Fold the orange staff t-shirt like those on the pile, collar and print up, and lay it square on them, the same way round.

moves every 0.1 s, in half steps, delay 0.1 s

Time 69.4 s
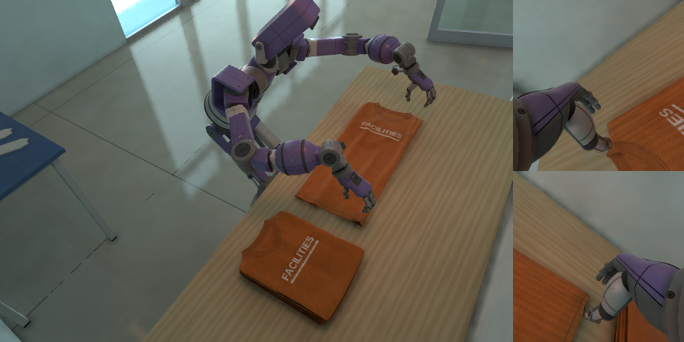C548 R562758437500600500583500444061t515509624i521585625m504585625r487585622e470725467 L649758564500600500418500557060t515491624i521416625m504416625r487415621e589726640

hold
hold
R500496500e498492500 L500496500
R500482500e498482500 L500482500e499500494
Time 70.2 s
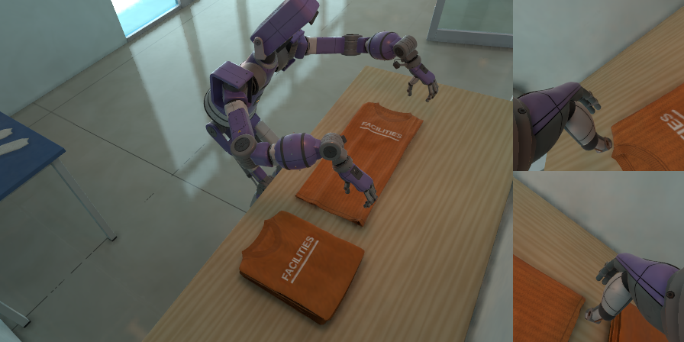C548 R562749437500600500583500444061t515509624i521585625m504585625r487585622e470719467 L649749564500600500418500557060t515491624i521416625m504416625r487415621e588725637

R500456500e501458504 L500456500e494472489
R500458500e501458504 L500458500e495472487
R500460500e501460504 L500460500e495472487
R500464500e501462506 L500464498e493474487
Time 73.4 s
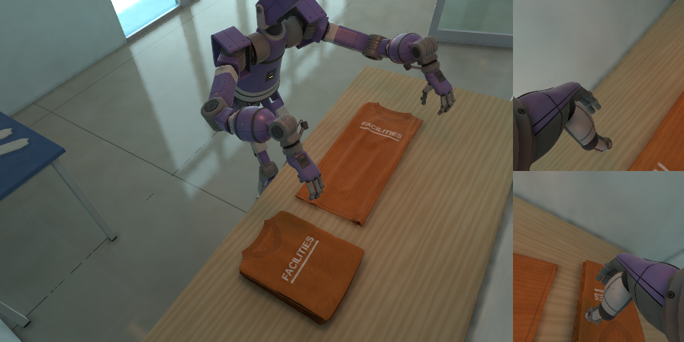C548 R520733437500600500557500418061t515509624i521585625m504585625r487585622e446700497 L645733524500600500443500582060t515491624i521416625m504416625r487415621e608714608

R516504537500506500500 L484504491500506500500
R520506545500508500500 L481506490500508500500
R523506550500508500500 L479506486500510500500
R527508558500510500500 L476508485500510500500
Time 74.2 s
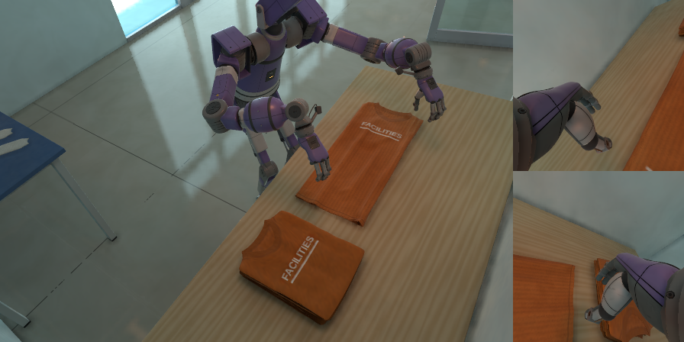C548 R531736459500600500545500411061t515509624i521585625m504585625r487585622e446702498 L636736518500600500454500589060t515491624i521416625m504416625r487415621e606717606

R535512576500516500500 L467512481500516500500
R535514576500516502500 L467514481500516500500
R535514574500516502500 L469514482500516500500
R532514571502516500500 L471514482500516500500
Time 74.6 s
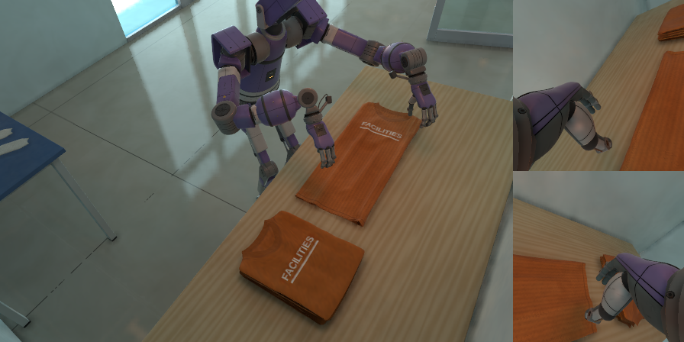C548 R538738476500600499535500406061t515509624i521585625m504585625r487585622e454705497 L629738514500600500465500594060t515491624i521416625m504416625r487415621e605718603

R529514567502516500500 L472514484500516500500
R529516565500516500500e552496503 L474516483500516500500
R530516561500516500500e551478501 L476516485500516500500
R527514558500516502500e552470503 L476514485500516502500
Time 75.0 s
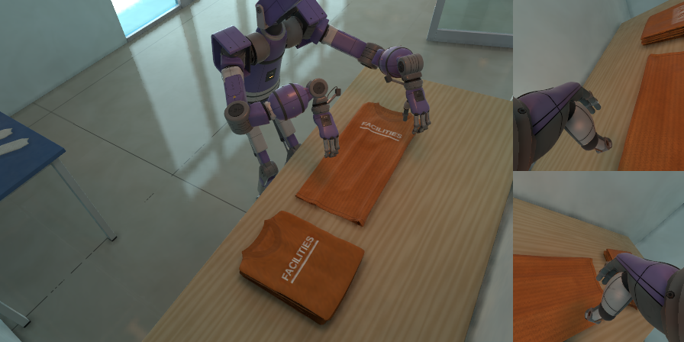C548 R545742490500600499523499403061t515509624i521585625m504585625r487585622e464706498 L623742510500600500477500597060t515491624i521416625m504416625r487415621e603720601

R524514554500516502500e552470505 L477514487500516502500
R524516552500516500500e551476507 L479516486498516500500
R523518550502516500500e552482511 L479520488500516500500
R523516548502516500500e550484514 L481516488500516500500
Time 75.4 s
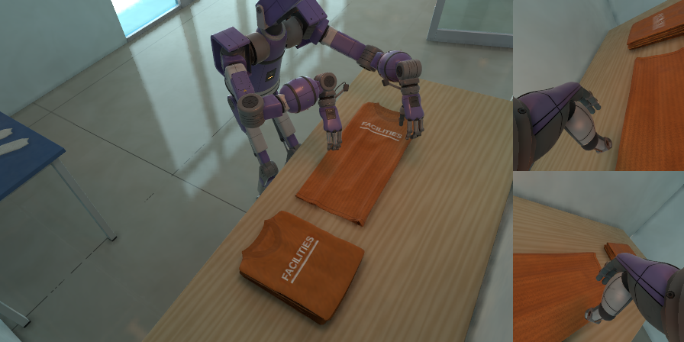C548 R550745502500600499511499401061t515509624i521585625m504585625r487585622e476700499 L618745507500600500489500599060t515491624i521416625m504416625r487415621e602722599

R520518547500516500500e550484516 L481518488500516500500
R518520543500516500500e547488516 L481520490500516500500
R519518539500514500500e547484518 L484518491500516500500
R518518537500514500500e543486519 L483518489498516500500
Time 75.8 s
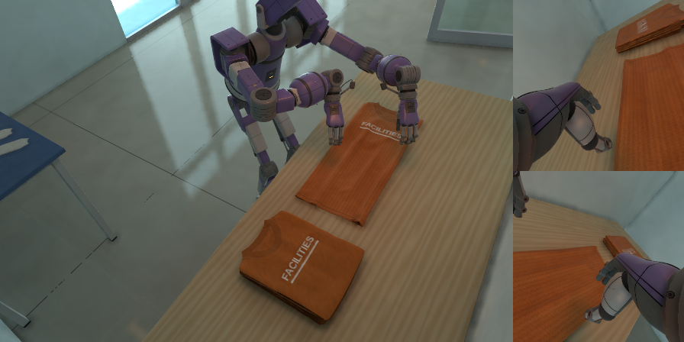C548 R554749512500600500499500400061t515509624i521585625m504585625r487585622e487697502 L614749505500600500501500600060t515491624i521416625m504416625r487415621e600723597

R516520535500516500500e544486521 L486520491500516500500
R515520532502516500500e542486522 L488520492500516500500
R513522530502516500500e540488522 L488522492500516500500
R512518526500516500500e536488523 L488520492500516500500
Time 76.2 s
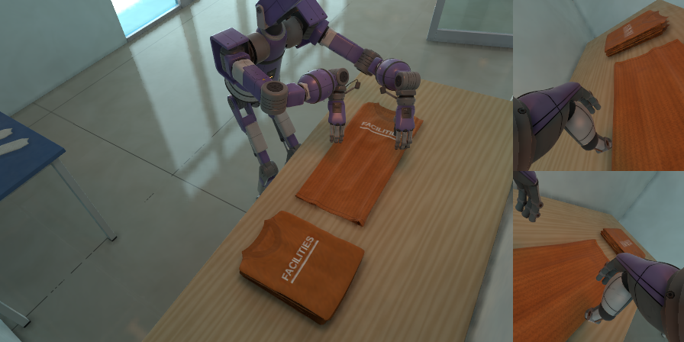C548 R558754519500600500487500401061t515509624i521585625m504585625r487585622e496694507 L611754503500600500513500599060t515491624i521416625m504416625r487415621e599724596

R512520526500516500500e536488525 L488520492500516500500
R511522524500516500500e534490523 L490522494500514500500
R509524523500516500500e529502522 L493524495500516500500
R508522519500516500500 L493522495500516500500
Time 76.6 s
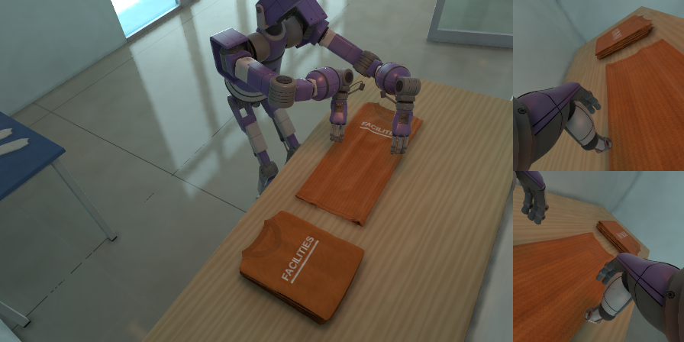C548 R560758524500600500475500403061t515509624i521585625m504585625r487585622e504692512 L608758502500600500524500597060t515491624i521416625m504416625r487415621e597725594

R507522515500516500500 L493522495500516500500
R505526515500516500500 L493528497500516500500
R505524513500514500500e513534514 L495524497498516500500
R505524511500514500500e511538512 L495524497500516500500
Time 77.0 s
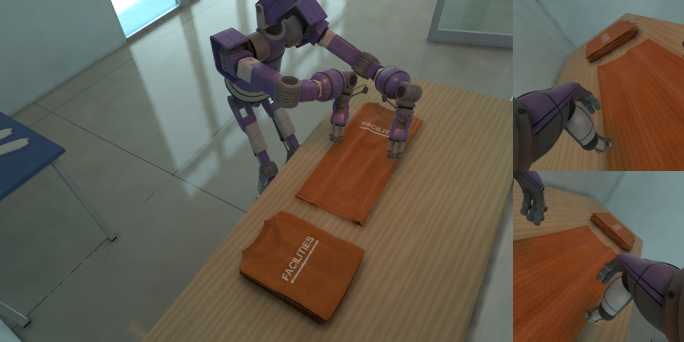C548 R562763528500600500464500407061t515509624i521585625m504585625r487585622e508695516 L607763501500600500536500593060t515491624i521416625m504416625r487415621e595725591

R504524507500514500500e509538512 L495522497500514500500
R503520505500514500500e507534513 L497520497500512500500
R503520505500512500500e505532511 L498520498500512500500
R501518504500510500500e502528510 L500518500500510500500
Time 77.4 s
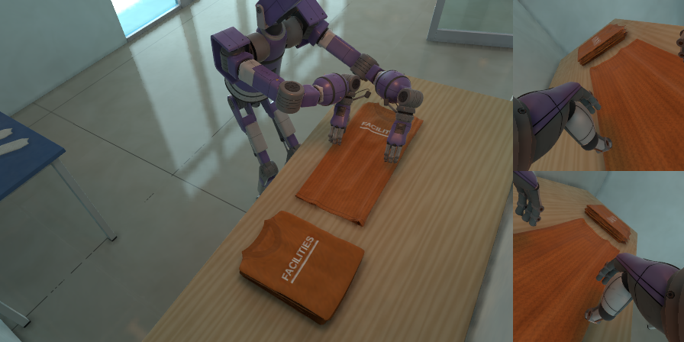C548 R563768529500600500454500411061t515509624i521585625m504585625r487585622e510703518 L606768500500600500546500589060t515491624i521416625m504416625r487415621e594725589

R500518502500510500500e502524508 L500516500500510500500
R500514502500508500500e501516506 L500512500500508500500
R500512502500506500500 L498512500502506500500
R502508500500506500500 L500508500500506498500
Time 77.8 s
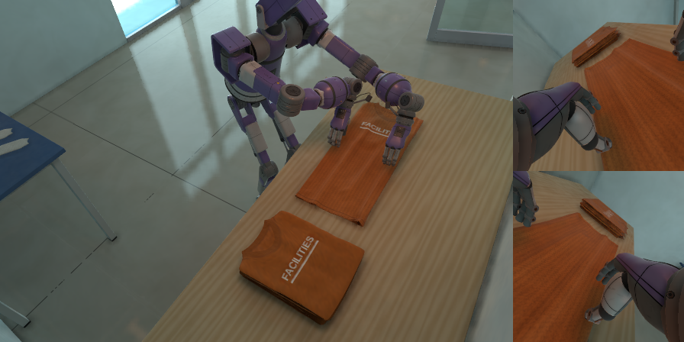C548 R563772530500600500448500415061t515509624i521585625m504585625r487585622e511709520 L606772500500600500552500586060t515491624i521416625m504416625r487415621e592725586

R500508500 L500508500
L502504500500502500500
hold
hold
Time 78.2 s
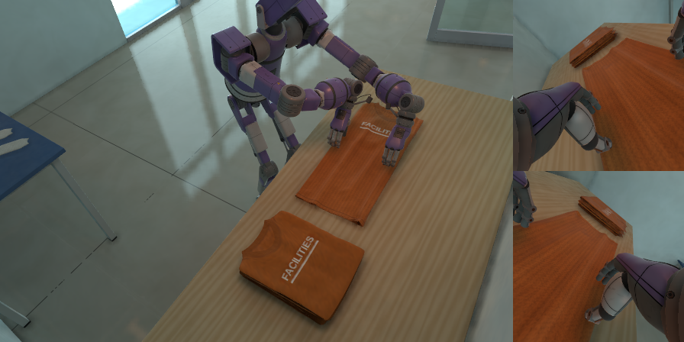C548 R563773530500600500447500415061t515509624i521585625m504585625r487585622e511709521 L606773500500600500554500584060t515491624i521416625m504416625r487415621e592724585

hold
R502506498t500494500i500505500m500505500r500506500 L500508500t500505500i500495500m500495500r500495500
R502514498i500506500m500506500 L500514500t500506500i500494500m500494500r500494500
R500518500 L500518500
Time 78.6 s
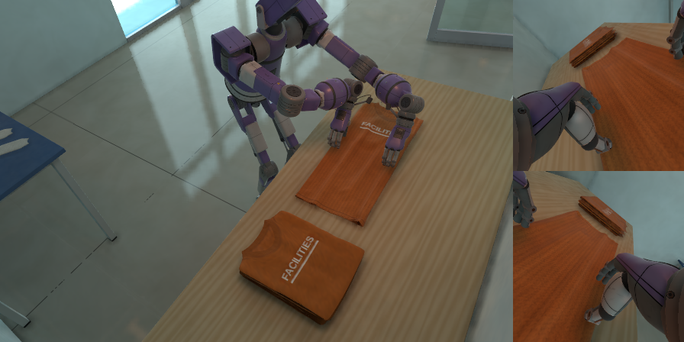C548 R563773530500600500447500415066t515507625i521587625m504587625r487588622e511710521 L606774500500600500554500584065t515493624i521413625m504413625r487413621e592724585

R500520502m500502500 L500520500
R500522502 L500522500
R500520500 L500520500
R500516500 L500518500
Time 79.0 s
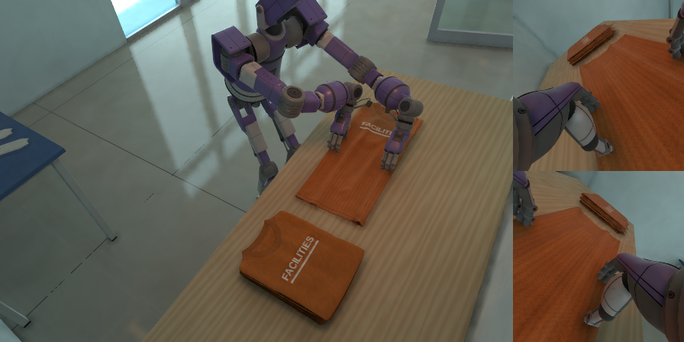C548 R563778530499600500447500415072t515503624i521590625m504590625r487591622e511712522 L606778500500600500554500584071t515496624i521410625m504410625r487409621e590725584

R500514500e495520503 L500516500
R500514500e493524504 L500512500
R500510500e493520504 L500510500
R500508500 L500508500
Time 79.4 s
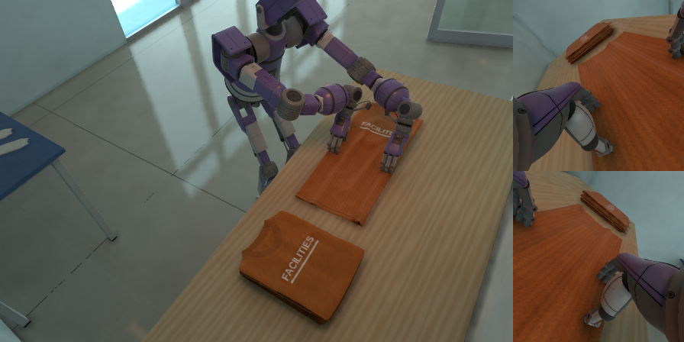C548 R563781530500600500447500415072t515503624i521590625m504590625r487591622e511715523 L606781500500600500554500584071t515496624i521410625m504410625r487409621e589726584

R500506500
L500504500
hold
R500504500
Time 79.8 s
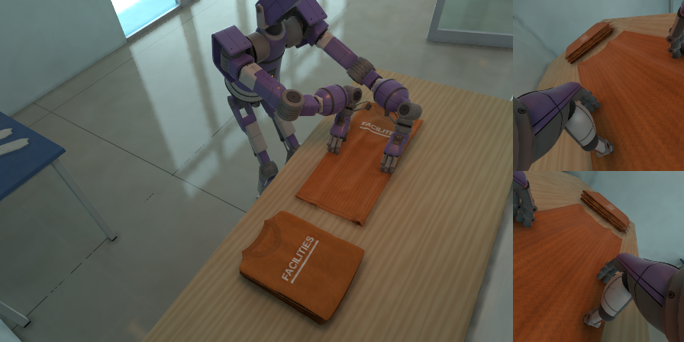C548 R563781530500600500447500415073t515503624i521590625m504590625r487591622e511717523 L606782500500600500554500584072t515497624i521410625m504410625r487409621e589726583

hold
Rm500500501
Rt500503500i500497500m500497501r500498500 Lt500495500i500503500m500503500r500503500
R500506500t500505500i500494500m500495500r500496500 L500504500t500493500i500505500m500505500r500506500
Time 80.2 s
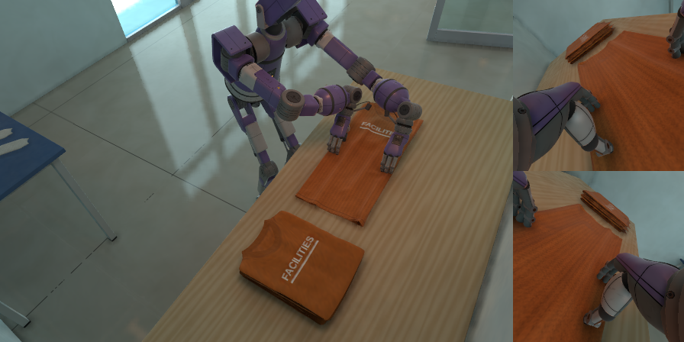C548 R563781530500600500447500415072t515503624i521590625m504590625r487591622e511717523 L606782500500600500554500584071t515497624i521410625m504410625r487409621e589726583

R500508500r500495500 L500506500i500506500
Rt500505500i500494500m500495500r500495500 Lt500494500i500506500m500505500r500506500
Rt500505500i500494500m500495500r500495500 L502506500t500494500i500506500m500505500r500505500
Rt500505500m500495500r500495500 Li500506500m500505500r500505500
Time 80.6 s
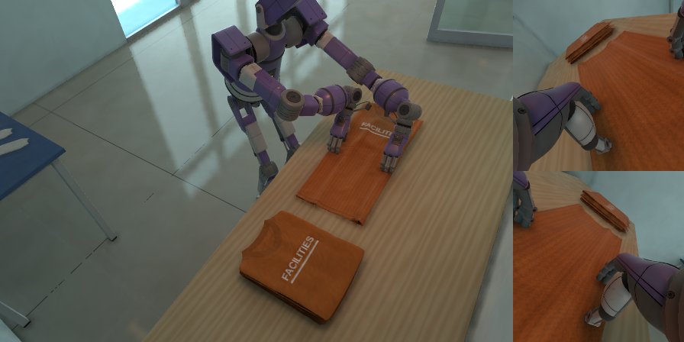C548 R563781530500600500447499415065t515505624i521585625m504586625r487585622e511717523 L606782500500600499554500584061t515491624i521415625m504415625r487417621e589726583

R500508500t500505500i500495500m500495500r500495500 Lt500495500i500505500m500505500r500505500
Rt500506500i500495500m500495500r500495500 Lt500495500i500505500m500505500r500505500
Ri500495500r500495500 Lt500495500i500505500m500505500r500505500
Rt500506500i500495500m500496500r500495500 Lt500495500i500505500m500505500r500505500
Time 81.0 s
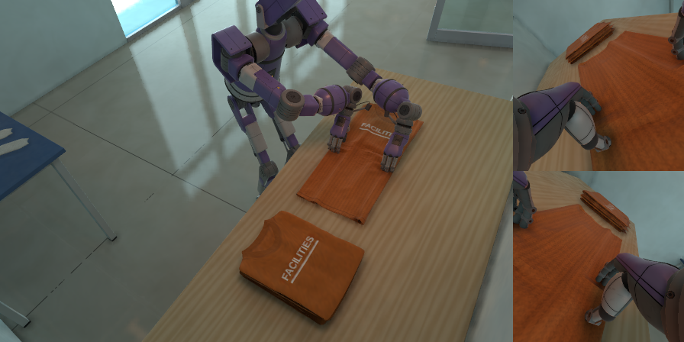C548 R563781530500600500447500415058t515508624i521581625m504581625r487579622e511717523 L606782500500600499554500584052t515488624i521420625m504420625r487423621e589726583

Rt500506500i500495500m500496500r500495500 Lt500495500i500505500m500504500r500505500
Ri500495500m500496500r500495500 Li500505500m500504500r500505500
Rt501506500i500495500m500496500r500494500 Lt500495500i500505500m500504500r500504500
Ri500495500m500496500r500494500 Li500505500m500504500r500504500
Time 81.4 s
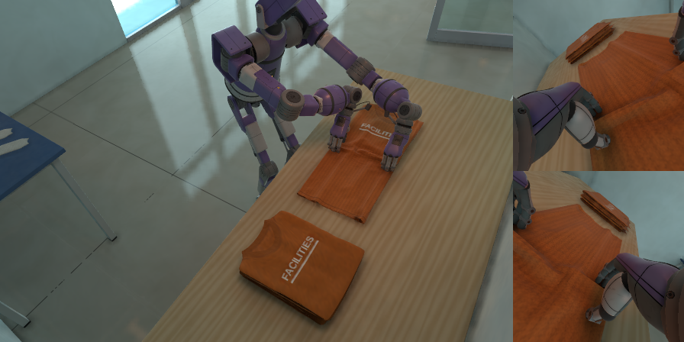C548 R563781530500600500447500415051t514511624i521576625m504576625r487572622e511717523 L606782500500600499554500584043t515484624i521425625m504425625r487430621e589726583

Rt501506500i500495500m500496501r500494500 Lt500495500i500505500m500504500r500504500
Rt500506500i500495500m500496501r500494500 Lt500495500i500505500m500504500r500504500
Rt500506500i500495500m500496500r500494500 Li500505500m500504500r500504500
Rt500506500i500495500m500495500r500494500 Lt500495500i500505500m500504500r500504500
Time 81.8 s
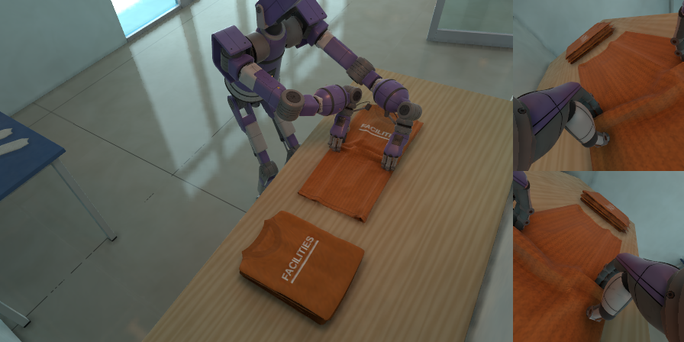C548 R563781530500600500447500415044t515514624i521573625m504572625r487565622e511717523 L606782500500600500554500584036t515481624i521429625m504429625r487434621e589726583

Rt500506500i500495500m500495500r500494500 Lt500495500i500505500m500504500r500504500
Rt500506500i500495500m500496500r500494500 Lt500495500i500506500m500504500r500504500
Rt500506500i500495500m500495500r500494499 Lt500494500i500506500m500504501r500504500
Rt500507500i500494500m500496500r500493499 Lt500494500i500506500m500504501r500504500
